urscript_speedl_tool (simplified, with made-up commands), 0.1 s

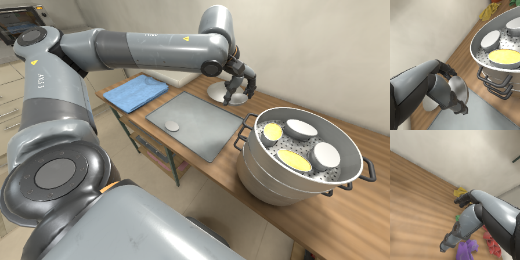R 556 194 9, 1 100 0, 82 -1 58, 96, tips 17 -13 122, 29 106 123, 6 107 125, -18 107 121. L 147 267 382, 2 100 1, -88 2 -47, 80, tips 17 1 125, 28 -95 125, 6 -95 125, -13 -42 57. Base. Camera 503, 0 76 66, 100 0 0

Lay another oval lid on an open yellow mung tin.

right: speedl(in_tool([0.000, 0.000, 0.000, 0.00, 0.00, 0.00]), a=5)
right: rq_move(0)
right: set_thumb([0.000, 0.000, 0.000])
right: set_index([0.000, 0.000, 0.000])
right: set_middle([0.000, 0.000, 0.000])
right: set_ring([0.000, 0.000, 0.000])
left: speedl(in_tool([0.214, -0.029, -0.074, -0.04, -0.04, -0.61]), a=5)
left: rq_move(83)
left: set_thumb([0.000, 0.000, 0.000])
left: set_index([0.000, 0.000, 0.000])
left: set_middle([0.000, 0.000, 0.000])
left: set_ring([0.000, 0.000, 0.000])
set_base([0.000, 0.000, 0.00])
